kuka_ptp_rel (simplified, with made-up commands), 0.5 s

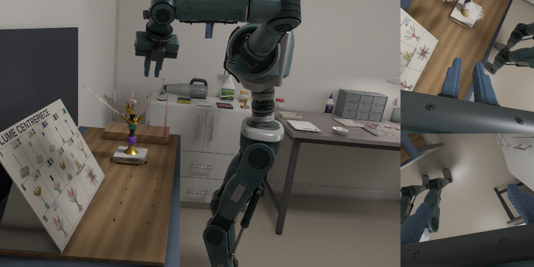R joints 17 124 -4 99 125 -99 6, 314 -475 502, 0 0 -100, 0 -100 0, 110. L joints 34 118 -42 95 -33 78 97, 325 490 408, 24 -51 -83, -90 -44 1, 18. Torso joints 490. Base. Camera 31 1447 548, 13 -95 -30, -98 -17 11

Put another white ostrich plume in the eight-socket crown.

R: PTP_REL {A1 0.07, A2 -0.08, A3 -0.10, A4 -0.06, A5 -0.06, A6 -0.02, A7 -0.09}
L: PTP_REL {A1 0.01, A2 0.11, A3 0.09, A4 0.20, A5 0.02, A6 -0.06, A7 0.14}
SET_base({forward 17.5, left -29.9, turn_left 10.71})
